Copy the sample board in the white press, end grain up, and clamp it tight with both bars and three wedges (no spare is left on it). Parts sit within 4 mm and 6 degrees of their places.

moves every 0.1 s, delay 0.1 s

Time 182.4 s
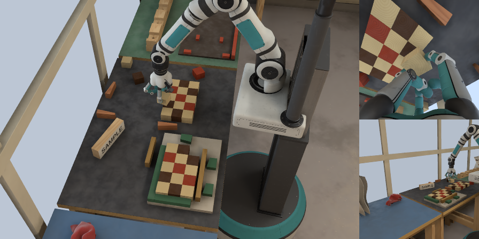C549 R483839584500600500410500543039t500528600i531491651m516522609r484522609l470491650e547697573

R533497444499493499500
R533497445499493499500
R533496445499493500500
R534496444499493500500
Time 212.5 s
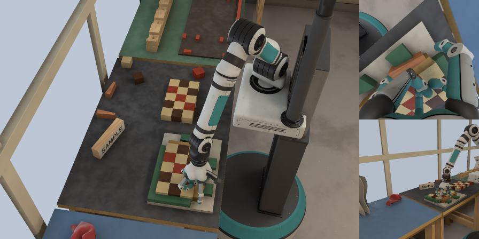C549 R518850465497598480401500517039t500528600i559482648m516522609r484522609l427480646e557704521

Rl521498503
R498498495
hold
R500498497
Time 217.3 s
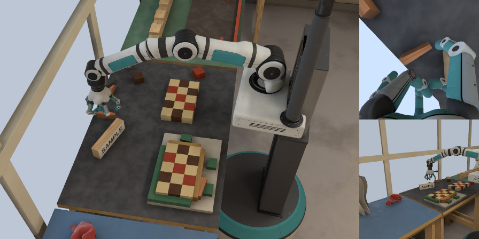C549 R412847570500600500488500401039t500528600i562480647m516522609r484522609l438480646e509749568

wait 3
R502498500
hold
R502498501
hold
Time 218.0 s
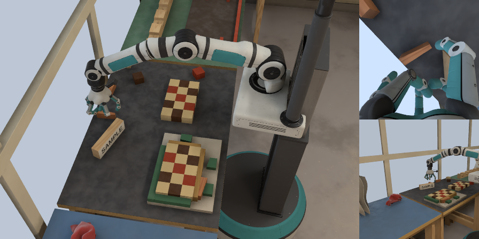C549 R413847570500600500488500401039t500528600i562480647m516522609r484522609l438480646e509749568

hold
R503508500
R503517500
R503520500
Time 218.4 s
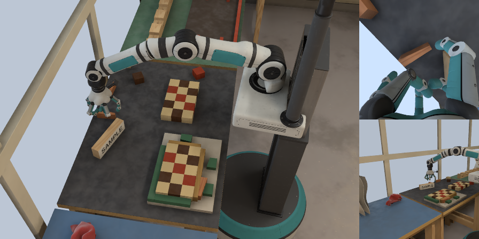C549 R413850570500600500488500401039t500528600i562480647m516522609r484522609l438480647e509749568

R502516501500500500500
R502509501
hold
hold
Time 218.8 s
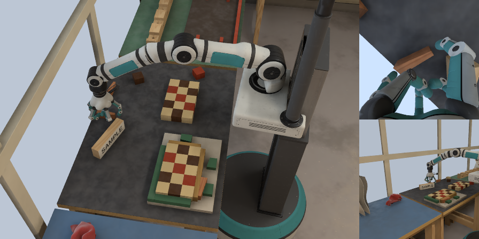C549 R413856570500600500488500401039t500528600i562480647m516522609r484522609l438480647e508754568

hold
Ri490503500l512504500
Ri487504500
Ri487504500l512504500
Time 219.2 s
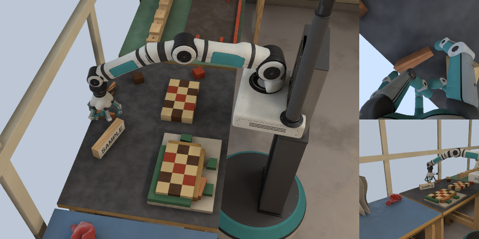C549 R413856570500600500488500401039t500528600i558481647m516522609r484522609l443482647e508754568

Ri489504500l510503500
Ri489503499l510503500
Ri488503499
hold
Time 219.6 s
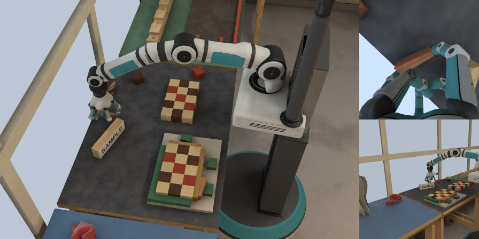C549 R413856570500600500488500401039t500528600i551485647m516522609r484522609l449485647e508754568

Rl510501499
Ri490501499
hold
hold
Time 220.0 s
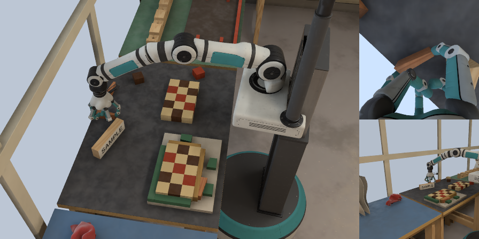C549 R413856570500600500488500401039t500528600i550485647m516522609r484522609l449485647e508753568

R501485501
R502471500
R505465499500501500500
R510469497500503499500
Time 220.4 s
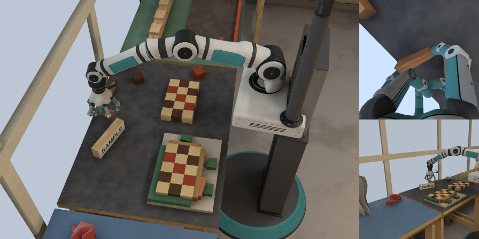C549 R413848570500600500488500401039t500528600i550485647m516522609r484522609l449485647e509749568

R523478491500509500500
R536487484500514500500
R547492480500518500500
R554495477500521499500
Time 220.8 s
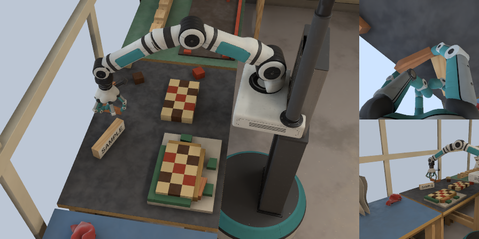C549 R425840564499600500472500404039t500528600i550485647m516522609r484522609l449485647e515733566

R557497476500523499500
R558497475500523500500
R559497475500523499500
R559497475499523499500
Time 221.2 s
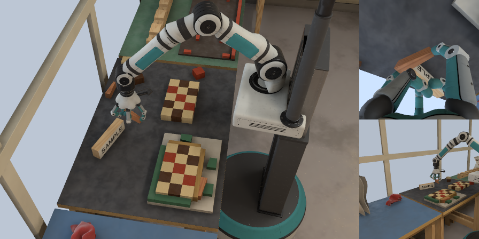C549 R446839555499600500445500417039t500528600i550485647m516522609r484522609l449485647e528714560

R558498475499522499500
R558497475500522499500
R558497475500523499500
R557497475500523500500
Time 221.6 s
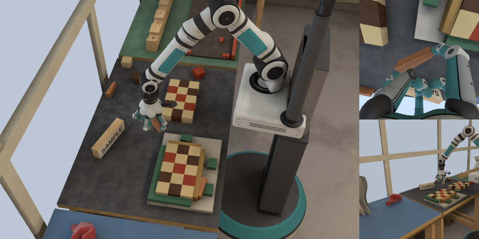C549 R474838541499600500417500444039t500528600i550485647m516522609r484522609l449485647e541702556

R557497475500523500500
R558497475499523499500
R558498475499523499500
R557498475499523499500
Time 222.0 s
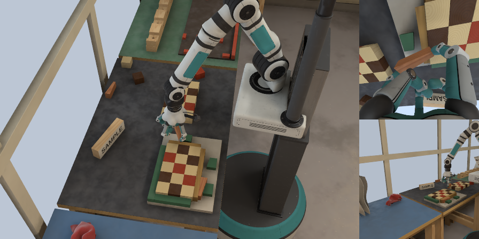C549 R496837531499600500404499472039t500528600i550485647m516522609r484522609l449485647e555693552

R557498476499523499500
R556498476500522499500
R545503481500518499500
R528510488499511500500
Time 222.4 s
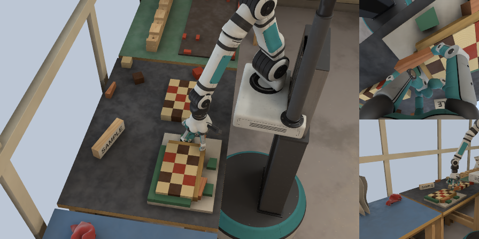C549 R521837520500600501400500506039t500528600i550485647m516522609r484522609l449485647e568689549

R513510494499506499500
R505504498
R501500500
hold
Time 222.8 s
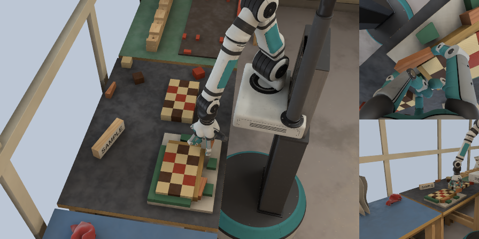C549 R529840516500600500402500518039t500528600i550485647m516522609r484522609l449485647e569689546

hold
hold
hold
R499500501
hold
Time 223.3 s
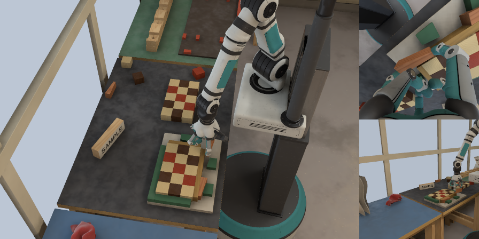C549 R529840516500600500402500517039t500528600i550485647m516522609r484522609l449485647e569689546

hold
R500499500
hold
R501502501
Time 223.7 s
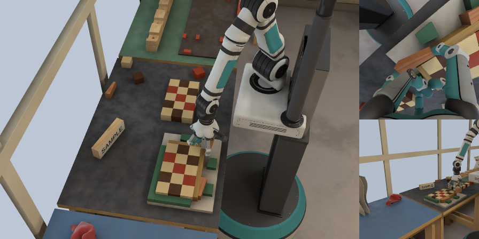C549 R528841516500600500402500517039t500528600i550485647m516522609r484522609l449485647e569689546

R501515501500499500500
R500525501
R500524501
R500516501
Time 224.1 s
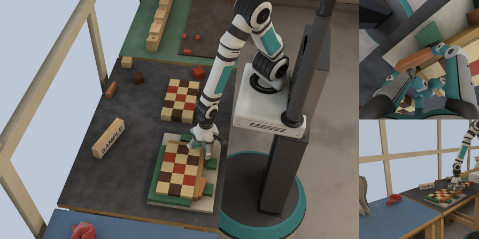C549 R528847516501600500401501517039t500528600i550485647m516522609r484522609l449485647e563692542

R501507501
hold
hold
hold
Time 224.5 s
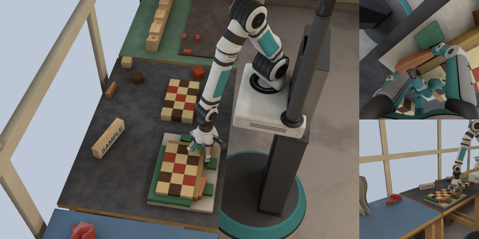C549 R528851516500600500401500517039t500528600i550485647m516522609r484522609l449485647e560694540

Ri512496500l490497500
Ri513496500l487496500
Ri513496500l487496500
Ri507497499l493497499
Ri505496499l501500499
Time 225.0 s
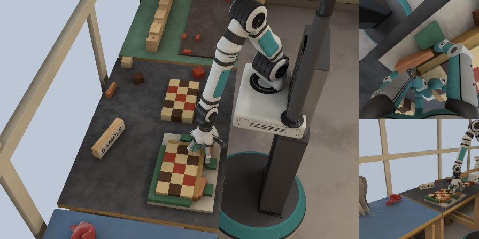C549 R528851516500600500401500517039t500528600i560483648m516522609r484522609l438481648e560694540

Ri504495498l504501500
Ri499499499l503500500
Ri497501500
Ri496502500
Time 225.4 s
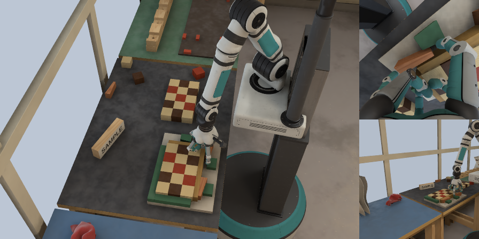C549 R528851516500600500401500517039t500528600i564479646m516522609r484522609l439481647e560694540

hold
hold
R499497496494499501500
R498494490489499502500
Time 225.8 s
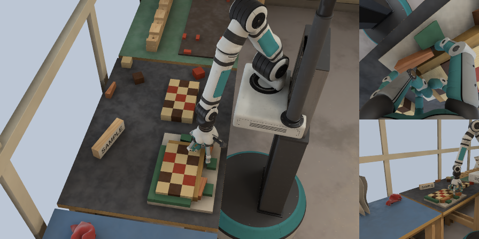C549 R528851516500600500401500517039t500528600i560481646m516522609r484522609l439481647e560694540

R497494486488500502500
R497496481489500502500
R496498478492500502500
R496501477495500501500
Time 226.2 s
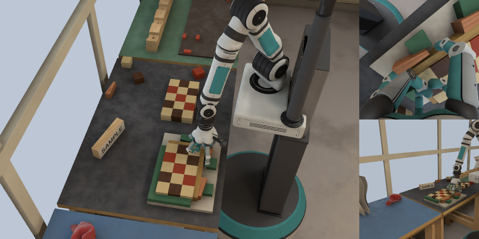C549 R527849511498599486401500516039t500528600i560481646m516522609r484522609l439480647e561693542

R495501477
R495500479
R495499480
R495499480l507500500
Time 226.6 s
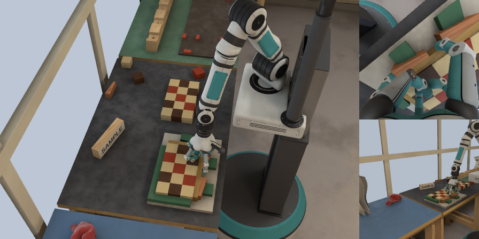C549 R525850499497598480401500516039t500528600i560481646m516522609r484522609l435480647e559695538

R495499484l515499501
R497499490l520499503
hold
hold
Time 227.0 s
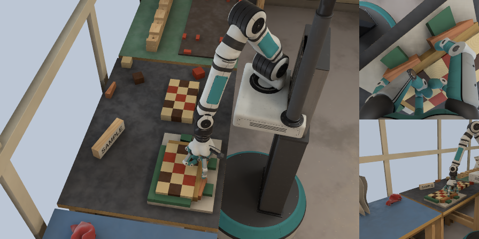C549 R523850495497598481401500515039t500528600i560481646m516522609r484522609l417477643e559697535

hold
R501498505
R503498514
R505498519498502501500l521501503
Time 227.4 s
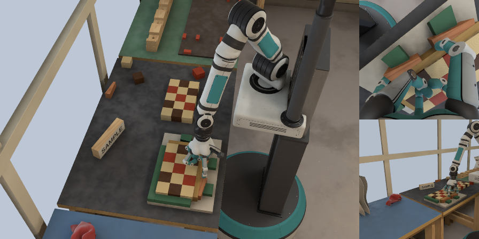C549 R523850496497598481401500515039t500528600i560481646m516522609r484522609l423477644e559696535

R506497520l514500502
R505487516500501500500l509499501
R504478509l505499500
R503479504505500499500
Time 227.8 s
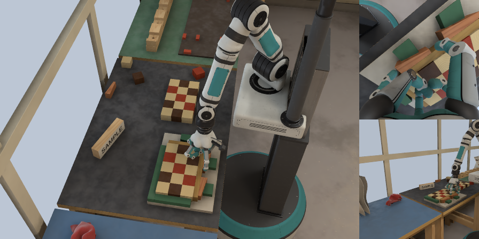C549 R525846503497598480401500516039t500528600i560481646m516522609r484522609l441477647e561693540

R501484501509500498500
R499487499511500498500
R499489500510500499500
R500493501506500500500
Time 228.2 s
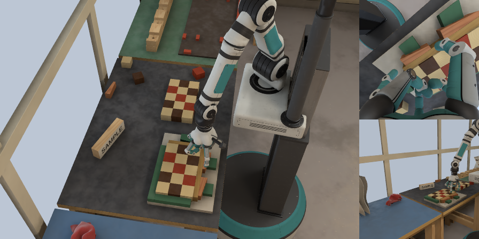C549 R526840503499600491401500516039t500528600i560481646m516522609r484522609l443477647e567690543

hold
hold
hold
hold
B501502500
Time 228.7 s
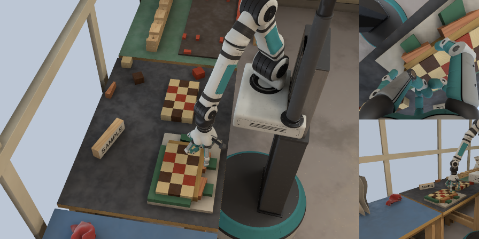C549 R525839503499600496401500516039t500528600i560481646m516522609r484522609l443477647e568690543

B507509500
B514520500
B518525500
B515521500
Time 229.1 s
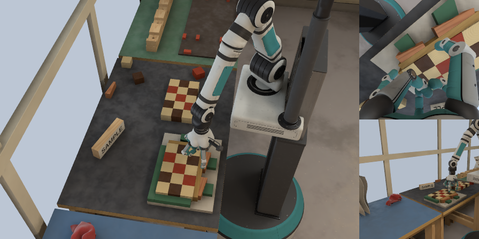C549 R521838499499600496401499516039t500528600i560481646m516522609r484522609l443477647e564690539

hold
hold
hold
hold
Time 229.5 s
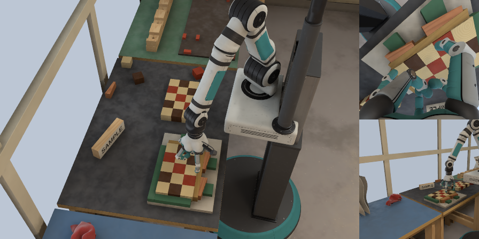C549 R516839496499600496401500516039t500528600i560481646m516522609r484522609l443477647e559690535

hold
hold
hold
hold
